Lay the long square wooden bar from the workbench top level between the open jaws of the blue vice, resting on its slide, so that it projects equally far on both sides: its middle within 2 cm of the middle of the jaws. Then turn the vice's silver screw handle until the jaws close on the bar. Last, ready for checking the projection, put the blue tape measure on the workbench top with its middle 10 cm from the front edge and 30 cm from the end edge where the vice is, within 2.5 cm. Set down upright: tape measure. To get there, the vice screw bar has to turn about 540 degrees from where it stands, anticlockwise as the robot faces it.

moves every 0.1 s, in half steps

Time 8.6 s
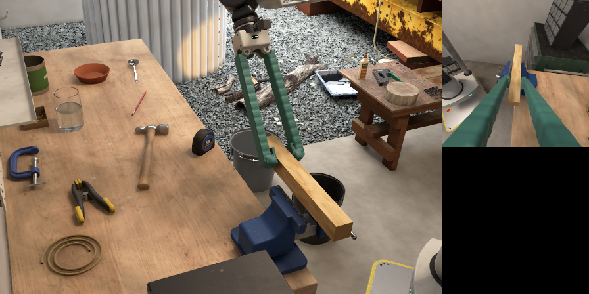C534 R544679498525572435407500463039e641583541

R508500501
hold
hold
R501516502
R502536503500502500500
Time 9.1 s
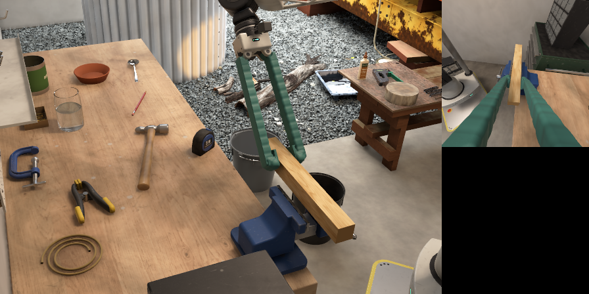C534 R544681498526572435407500463039e641583541

R501546502
R501548502
R500550500
R500550500
R501542502
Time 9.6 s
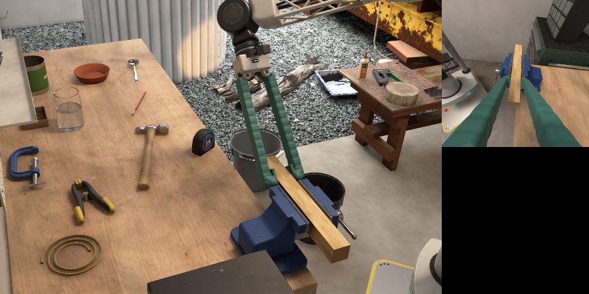C534 R545695499526572435407500463039e639584542

R500532503
R500522500
R500516500
R500508500
hold
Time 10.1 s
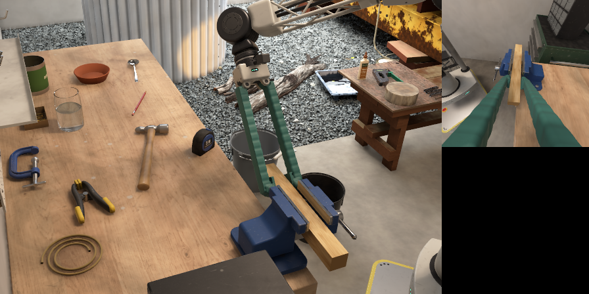C534 R545700499526571435407500463039e637584542

hold
hold
R500500500501500502519
hold
hold
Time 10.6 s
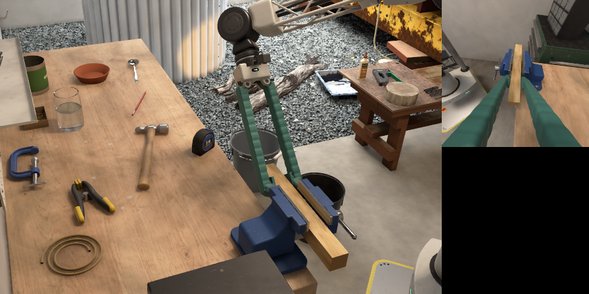C534 R545700499525572435407500463039e637584542

hold
hold
hold
hold
hold
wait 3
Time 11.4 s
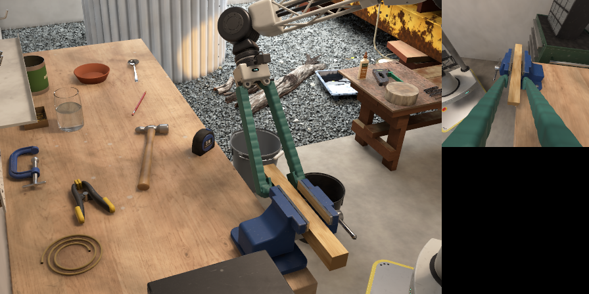C534 R544700499525572435407500463058e638584542

R497480510
R495456516
R492440523
R491434524
R491438522499500498500
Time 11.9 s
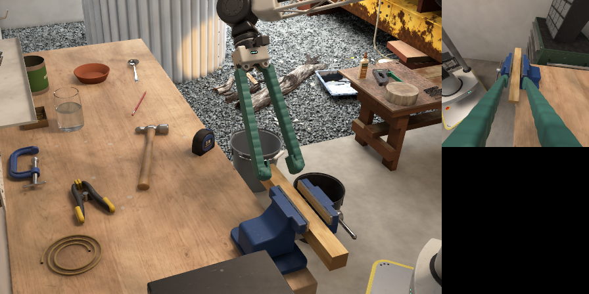C534 R543688503525572436407500464058e639584543

R493448518
R496470511499500498500
hold
hold
hold
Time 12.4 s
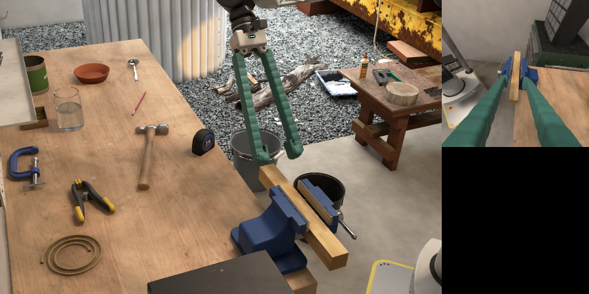C534 R542681506525572436407500464058e638584544

R505496496501510502460
R511492494502520503460
R518486491504526505460
R518490487505530506460
R522486486503534508460
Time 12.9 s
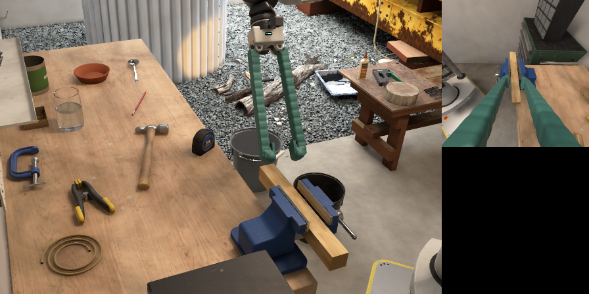C534 R544680504514573433402499478044e655579541

R520484487503536508461
R520486490503536508500
R522486486503534508500
R522484486503534508500
R522484486503536508500
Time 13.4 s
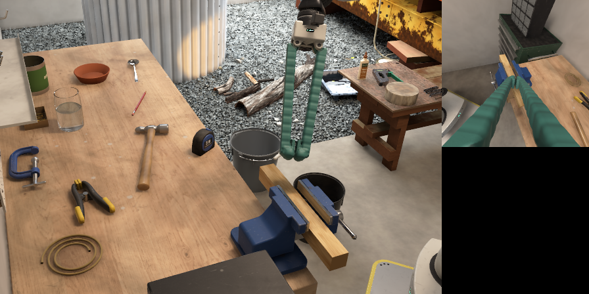C534 R550676500485574435401492513000e687573533

R522484486500536507500
R522484486499536508500
R522486486499534508500
R525484486496534508500
R522484486494534509500
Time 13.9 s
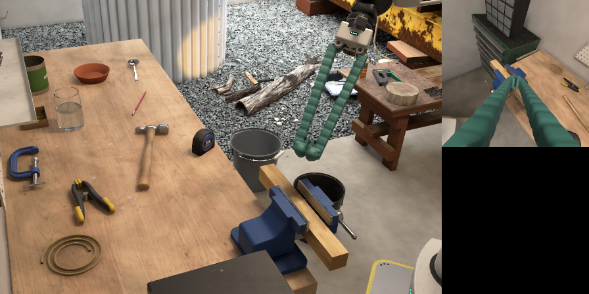C534 R556672496459570442412486545000e721575523

R524482485493534510500
R526482485492532509500
R526482485490532510500
R526482485487532510500
R528480484486530511500
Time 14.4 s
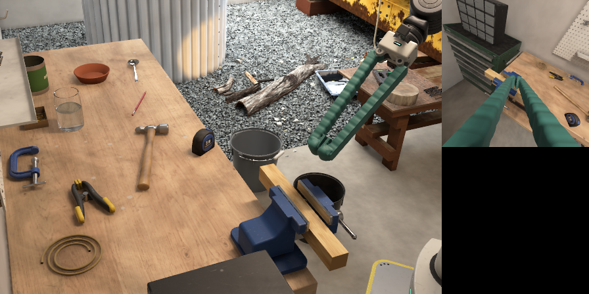C534 R563667492437561452431484571000e754583518

R528480484483528510500
R530480483480528510500
R530480483479526508500
R530480483479520508500
R525484486480516507500
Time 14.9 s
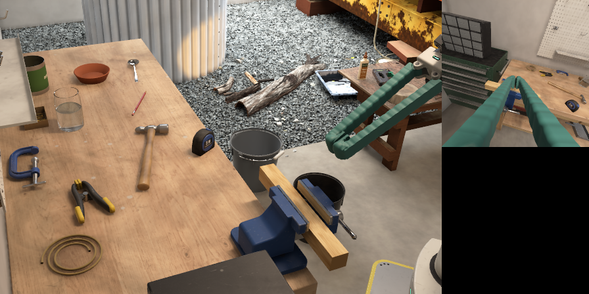C534 R571662487421546460452494587000e781594528

R519488488484512505500
hold
R503498498497500500500
hold
hold
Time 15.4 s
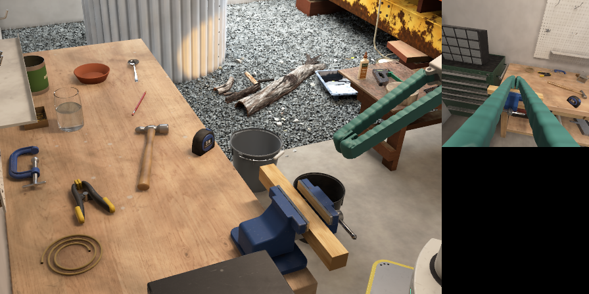C534 R574660486418542461457500590000e787597534

hold
R498508501e499506498
R498520501e499520498
R500534500e500536500
R500546500e500542500
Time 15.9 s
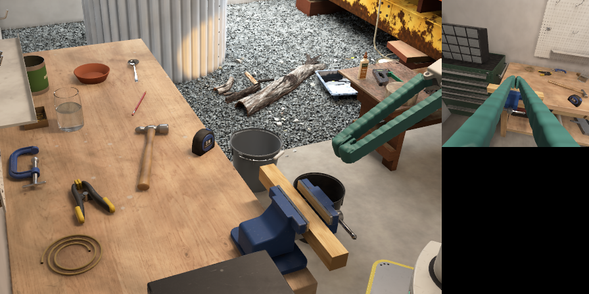C534 R573664486418542461456500590000e787601533

R500552500e498542501
R500550500e498540501
R500542500e500540500
R500540500e500540500
R500540500e500540500
